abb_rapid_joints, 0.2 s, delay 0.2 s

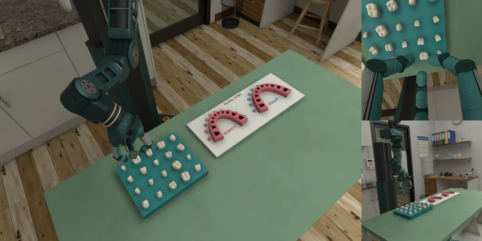R joints 65 37 77 43 -109 105, 351 -406 181, 0 0 -100, -89 -46 0, 25, tips 0 -21 152, 18 10 152, -18 10 152. Torso joints 795. Base. Camera 702 -605 776, -39 48 -78, 83 56 -7
MoveAbsJ [64.6,36.7,77.4,43.1,-109.5,104.6], vmax, fine, tool0;
g_MoveTo 25.3;
Set_thumb [0.0,-21.4,152.5];
Set_index [18.0,10.4,152.0];
Set_middle [-17.9,10.4,152.0];
Set_torso [794.6];
Set_base [0.0,0.0,0.0];

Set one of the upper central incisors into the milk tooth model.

MoveAbsJ [64.6,36.7,77.3,43.0,-109.3,104.5], vmax, fine, tool0;
g_MoveTo 25.7;
Set_thumb [0.0,-21.0,151.8];
Set_index [18.4,10.3,152.1];
Set_middle [-18.4,10.3,152.1];
Set_torso [750.0];
